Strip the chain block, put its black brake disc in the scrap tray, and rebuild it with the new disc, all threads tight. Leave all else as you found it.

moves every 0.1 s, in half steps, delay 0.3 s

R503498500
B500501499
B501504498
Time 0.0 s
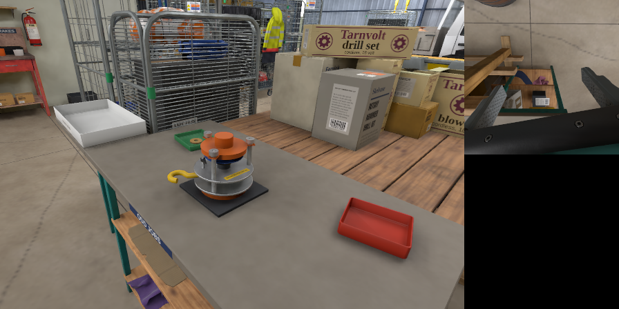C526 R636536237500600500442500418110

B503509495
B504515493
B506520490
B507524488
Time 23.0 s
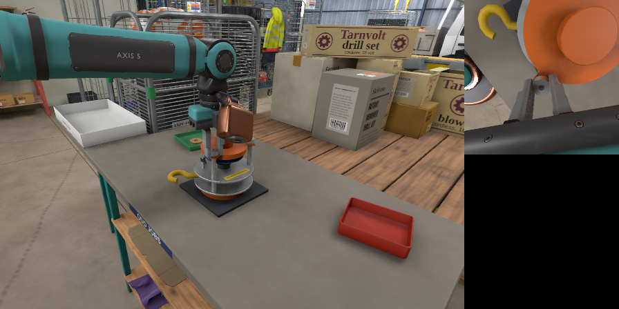C526 R487574406500600500581500559022

R499498498500372500500
R499498498500372500500
R499498498500372500500
R497498497500372500500
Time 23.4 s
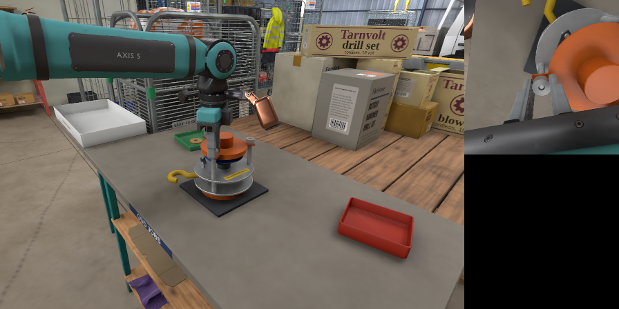C526 R487574406500600500513500599022

R497498497500372500500
R497498497500372500500
R497498497500374500500
R497498497500374500500
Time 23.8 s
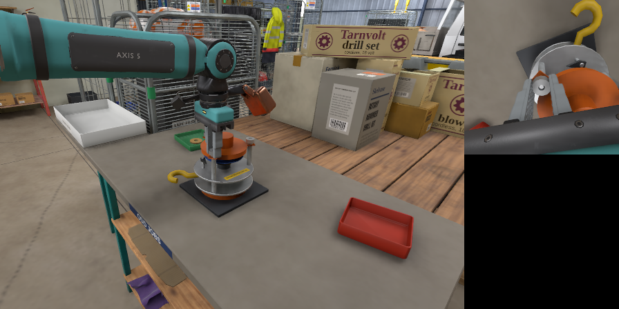C526 R487574406500600500436500577022

R497498497500374500500
R499498498500372500500
R499498498500372500500
R499498498500372500500
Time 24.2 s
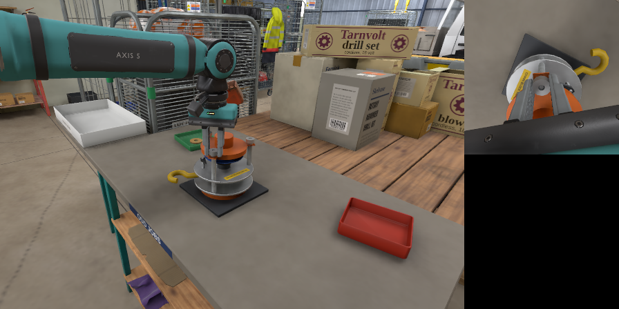C526 R487574406500600500400500507022

R499498498500372500500
R499496498500372500500
R499496498500372500500
R499494498500374500500
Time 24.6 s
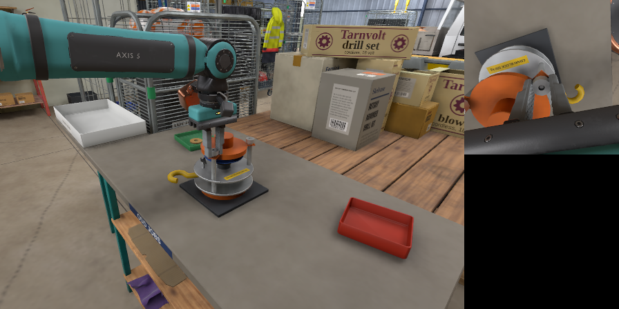C526 R486574406500600500427500432022

R499492498500374500500
R499492498500386500500
R499492498500426500500
R499492498500468500500
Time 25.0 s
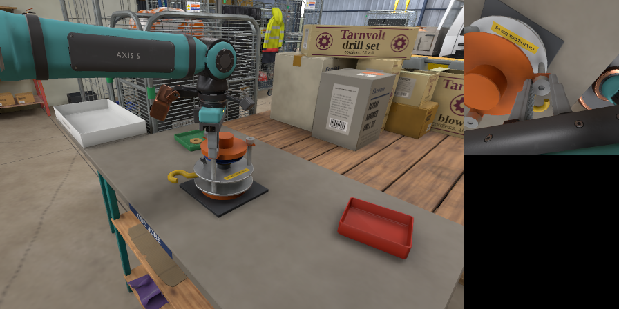C526 R486574406500600500499500400022

hold
hold
R499492498500510500511
R499492498500528500500
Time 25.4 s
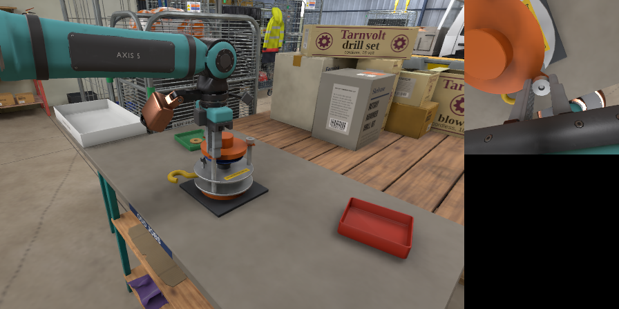C526 R486574406500600500550500413022

R499492498500564500500
R499500498500598500500
R499502498500620500500
R499502498500626500500
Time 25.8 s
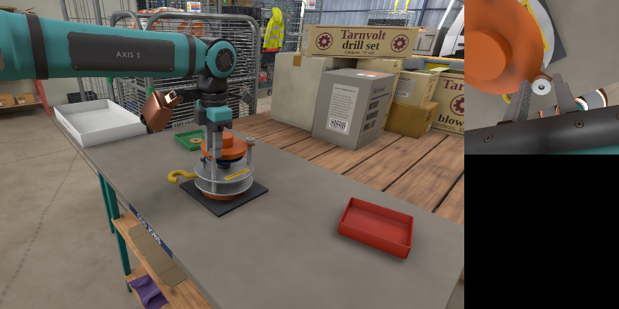C526 R486573406500600500544500410033

R497500500500628500500
R497500500500628500500
R499500498502628499500
R499500498502628499500
